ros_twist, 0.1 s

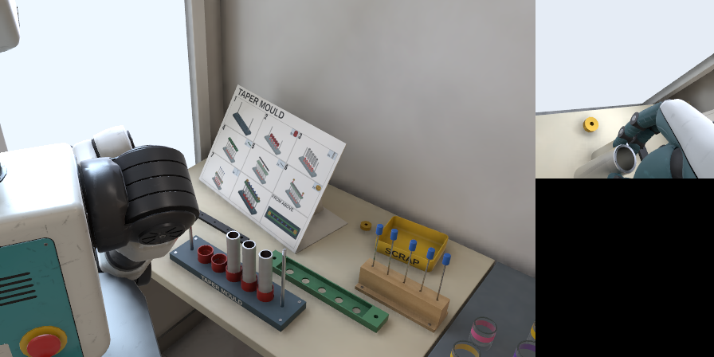R 615 -201 918, 1 -2 -100, 96 -27 2, 22, tips 15 30 124, 24 67 126, 6 65 125, -10 41 57, -22 41 52. Base. Camera -556 -111 1729, 77 -30 -56, -36 -93 1

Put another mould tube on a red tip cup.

twist: {linear: {x: -0.102, y: -0.187, z: 0.097}, angular: {x: -0.05, y: -0.02, z: -0.48}}
gripper: {position: 0.006}
thumb: {thumb_x: 0.005, thumb_y: 0.025, thumb_z: -0.015}
index: {index_x: 0.000, index_y: -0.010, index_z: -0.005}
middle: {middle_x: 0.000, middle_y: -0.010, middle_z: -0.005}
ring: {ring_x: -0.004, ring_y: 0.012, ring_z: -0.010}
little: {little_x: 0.000, little_y: 0.000, little_z: 0.000}
cmd_vel: {linear: {x: 0.000, y: 0.000}, angular: {z: 0.00}}
